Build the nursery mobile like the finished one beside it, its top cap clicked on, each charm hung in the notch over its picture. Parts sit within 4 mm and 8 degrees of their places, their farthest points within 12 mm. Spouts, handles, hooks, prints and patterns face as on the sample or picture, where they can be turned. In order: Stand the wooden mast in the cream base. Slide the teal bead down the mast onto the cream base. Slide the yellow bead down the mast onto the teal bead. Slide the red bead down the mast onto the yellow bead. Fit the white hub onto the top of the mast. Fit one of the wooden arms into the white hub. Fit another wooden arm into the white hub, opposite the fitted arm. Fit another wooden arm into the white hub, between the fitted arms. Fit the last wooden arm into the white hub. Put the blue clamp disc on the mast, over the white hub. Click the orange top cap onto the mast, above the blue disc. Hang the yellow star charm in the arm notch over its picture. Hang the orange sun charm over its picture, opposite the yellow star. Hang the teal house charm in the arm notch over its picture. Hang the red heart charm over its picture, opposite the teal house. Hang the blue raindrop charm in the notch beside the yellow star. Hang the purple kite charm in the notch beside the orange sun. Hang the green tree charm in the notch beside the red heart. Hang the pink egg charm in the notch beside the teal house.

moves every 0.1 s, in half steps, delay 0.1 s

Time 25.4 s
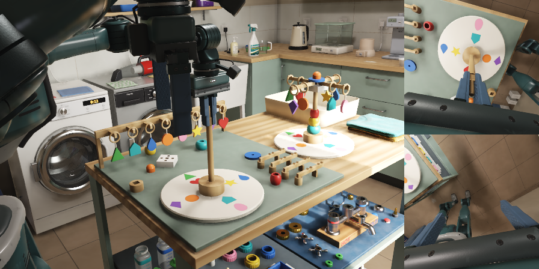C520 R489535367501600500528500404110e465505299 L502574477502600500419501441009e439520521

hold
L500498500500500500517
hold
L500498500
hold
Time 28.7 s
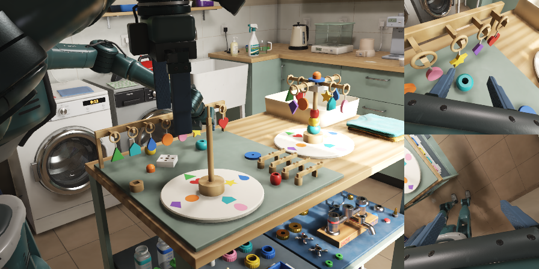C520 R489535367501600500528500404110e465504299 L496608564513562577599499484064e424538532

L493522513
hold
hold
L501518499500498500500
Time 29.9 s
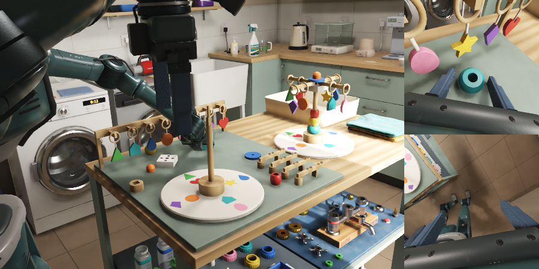C520 R489535367501600500528500404110e465504299 L496623566512560579599500486064e428546526

hold
L500500500500500500460
L500500500500500500460
L500500500500500500460
L500500500500500500460
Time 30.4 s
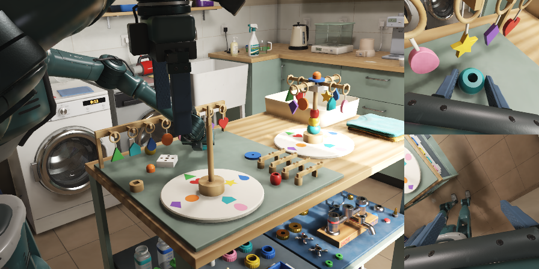C520 R489535367501600500528500404110e465504299 L496623566512560579599500485047e428546526

L500500500500500500490
L500500500500500500490
L500500500500500500490
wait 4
L500476500
L500452500
L500438500
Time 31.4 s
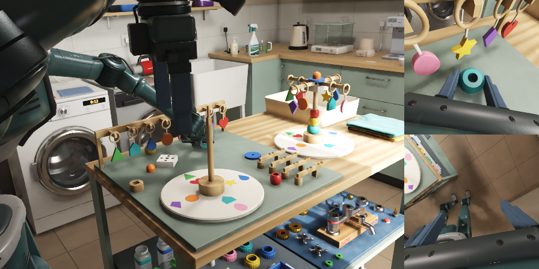C520 R489535367501600500528500404110e465504299 L496618566512560579599500485046e427543528

L500434494500502500500
L506424477490512501500
L511418455477528506500e456440535
L514418435466546511500e443436537
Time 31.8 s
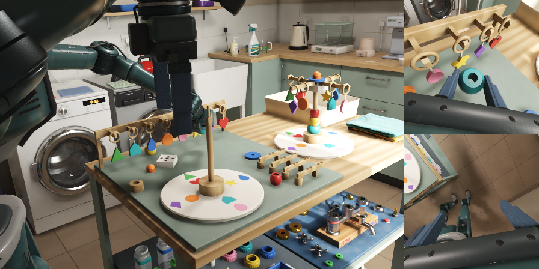C520 R489535367501600500528500404110e465504299 L497601560519566572597500475046e420533535

L514424421458562517500e439442533
L514430412456570524500
L513434411462572527500
L511438409470576530500
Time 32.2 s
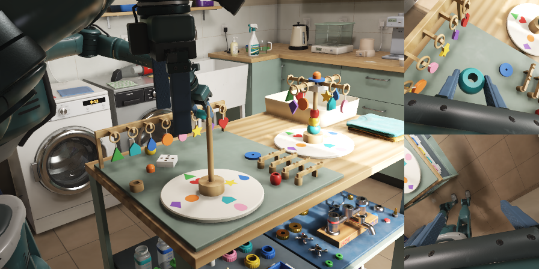C520 R489535367501600500528500404110e465504299 L499586542533587536573501432046e410522540

L510438408477578528500
L510438405486582523500
L510440405493584516500
L510442405497584506500
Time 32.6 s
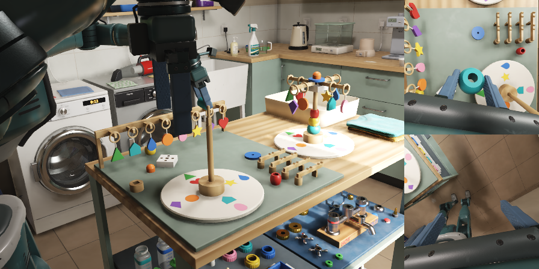C520 R489535367501600500528500404110e465504299 L501572522529595507520501402046e412518538

L511442404499584493500
L511446404496584482500e497490500
L511450404492580475500
L513454405484576467500
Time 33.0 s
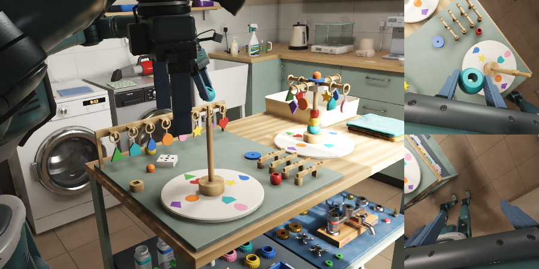C520 R489535367501600500528500404110e465504299 L503560501537591484459500409046e413516538

L510458405476574465500
L507462405467572465500
L504468405463568469500
L504480414465556476500
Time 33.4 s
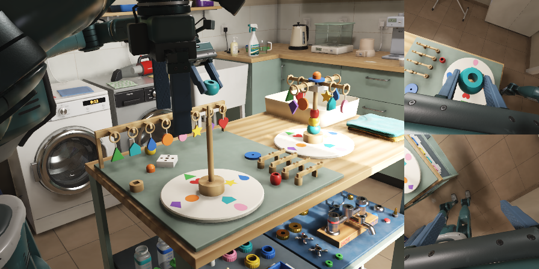C520 R489535367501600500528500404110e465504299 L505552480539573444418500443046e414522538

L503496429470544482500
L500514452480528489500
L500526472
L500518489499502499500
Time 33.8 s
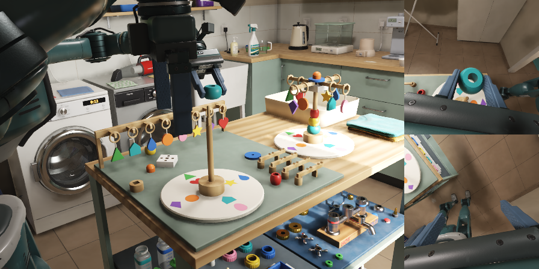C520 R489535367501600500528500404110e465504299 L505554468530560426407501463046e419530536

hold
hold
L496504513
L490506524
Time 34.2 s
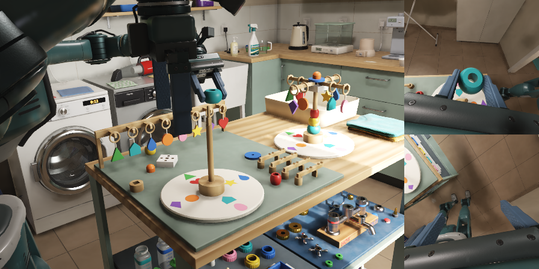C520 R489535367501600500528500404110e465504299 L505555469530560426407501463046e418530536

L487506530500502500500
L489506525e484496507
L493508518
L496510510
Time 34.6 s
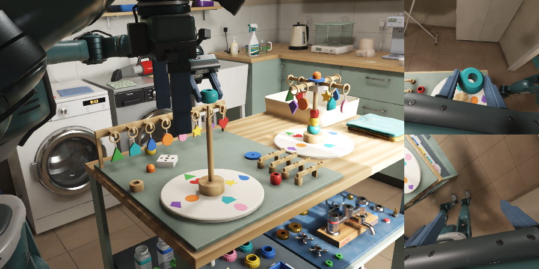C520 R489535367501600500528500404110e465504299 L502556474530560426407501464046e415530538

L499516504
L500522500
L500526500501500499500
L500528500
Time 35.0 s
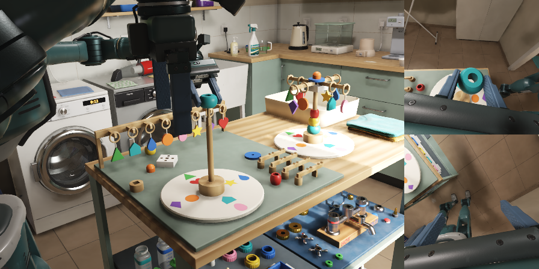C520 R489535367501600500528500404110e465504299 L502560475529560426407501464046e414531538

L500528500
L500526500
L500516500
hold
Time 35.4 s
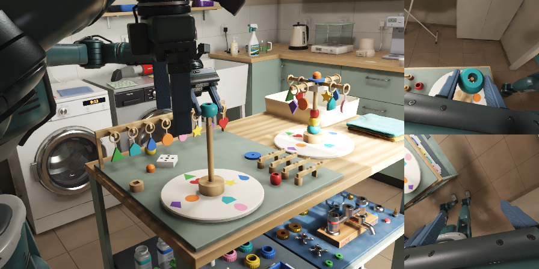C520 R489535367501600500528500404110e465504299 L502566475530560426407502464046e414533537

hold
L500508500
L500518500500500503500
L500522500
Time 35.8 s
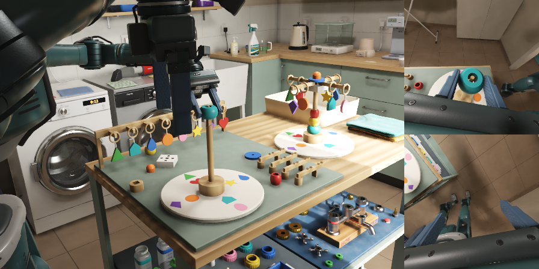C520 R489535367501600500528500404110e465504299 L502567475530560426407501464046e414534537

L500522500
L500520500
L500516500
L500508500
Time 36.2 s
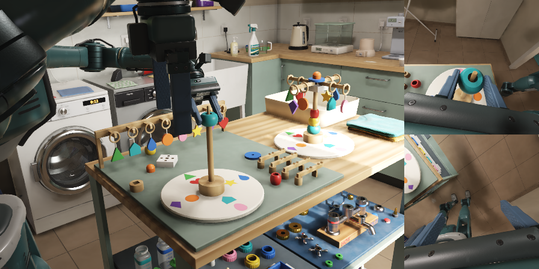C520 R489535367501600500528500404110e465504299 L502571475529560426407501464046e414536537

hold
L500500500
L500500500
L500504500
L500524500
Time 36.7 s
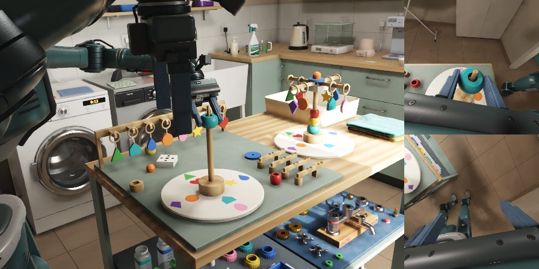C520 R489535367501600500528500404110e465504299 L502572475529561426407501464046e414536537

L500548500
L500566500
L501574501
L501578501
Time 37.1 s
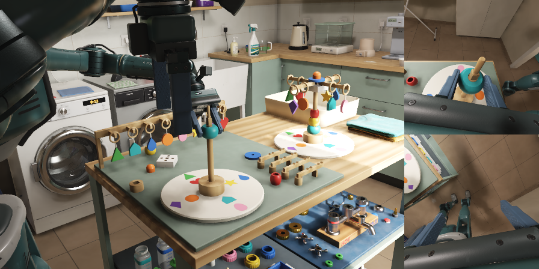C520 R489535367501600500528500404110e465504299 L502584475529560426407500464046e415542535

L499578501e504528490
L499578501e506528489
L500576500e506532486
L500564500e506530486
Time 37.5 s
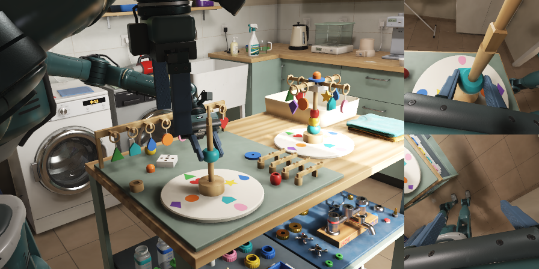C520 R489535367501600500528500404110e465504299 L503601475529560426407500464046e416549533

L500550500e506522489
L500534500
L500524500
L501512501
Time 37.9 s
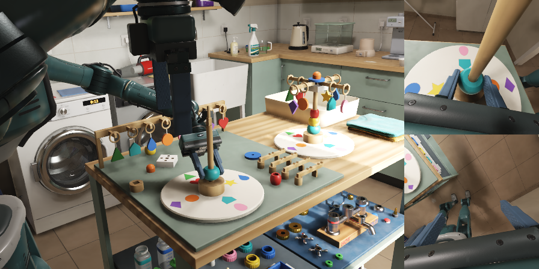C520 R489535367501600500528500404110e465504299 L503611475529560426407500464046e417553530

hold
L500500500
hold
L500500500500500500514
hold
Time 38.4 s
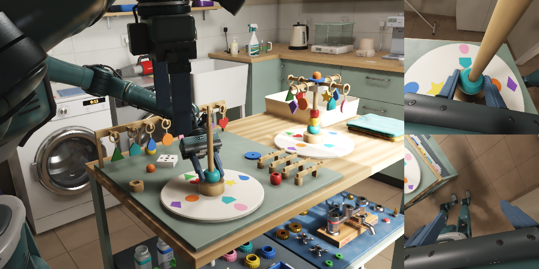C520 R489535367501600500528500404110e465504299 L503612475529560426407501464046e417553530

hold
hold
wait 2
L493486518500500500496
L484472535
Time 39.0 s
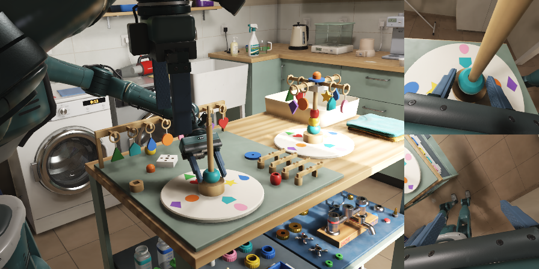C520 R489535367501600500528500404110e465504299 L503612475529560426407500464060e417553530

L482462547
L479458552
L469450568
L458444582500498500500
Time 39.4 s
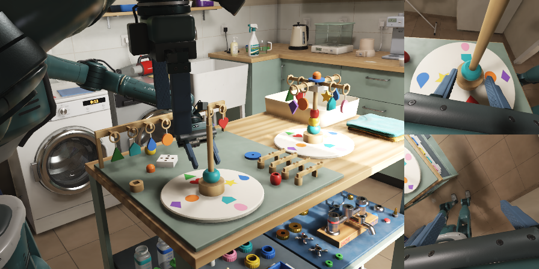C520 R489535367501600500528500404110e465504299 L499604485529560426407501464056e411549535

L448444589499496499500
L439448592499494499500
L431456595500492500500
L428462595499488501500
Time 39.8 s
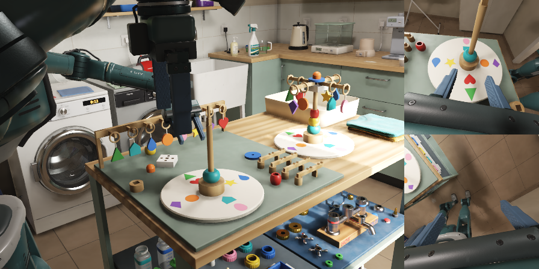C520 R489535367501600500528500404110e465504299 L488592504532560427408501461056e397541541

L425470595499486501500
L422478595500484500500
L421482593500484500500
L418488593500482500500
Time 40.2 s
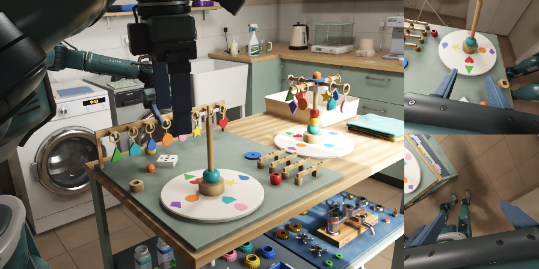C520 R489535367501600500528500404110e465504299 L469585527541560431414501450056e376531543

L418496593500482500500
L418502593499480501500
L418512593499478501500
L418520591500478500500
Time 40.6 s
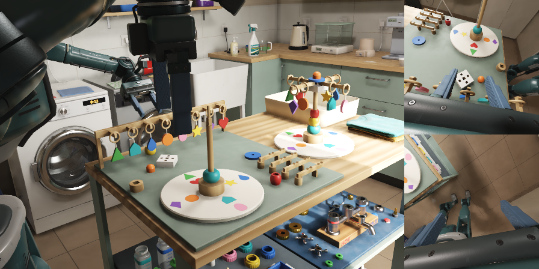C520 R489535367501600500528500404110e465504299 L451584548551559438422500437056e365524541

L422532586500480500500
L432546579501480501500
L453558558501482501500
L477564534500486500500
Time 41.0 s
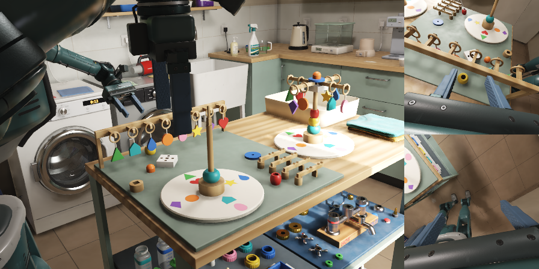C520 R489535367501600500528500404110e465504299 L436591564559559445432500427056e364524541

L504572507500492500500
L525574486501494501500
L533562476
L528542477
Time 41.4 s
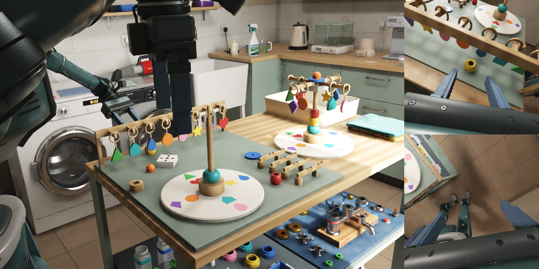C520 R489535367501600500528500404110e465504299 L437608566563560450438500422056e370532542

L517520486
hold
L500500500
hold
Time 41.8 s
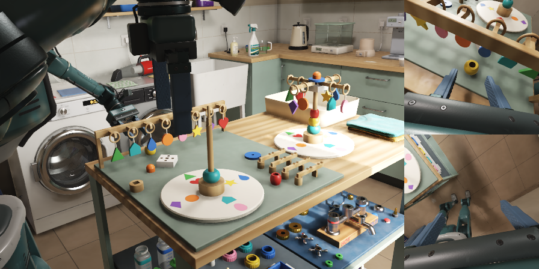C520 R489535367501600500528500404110e465504299 L440611564563560450438501422056e371533542

L501502499
L513512490
L524524479499502499500
L527530476
L527528479
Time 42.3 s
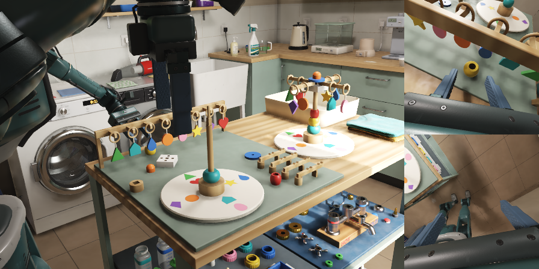C520 R489535367501600500528500404110e465504299 L443614562563559450437500422056e372535542

L524526482
L523524480
L520524483
L518522484
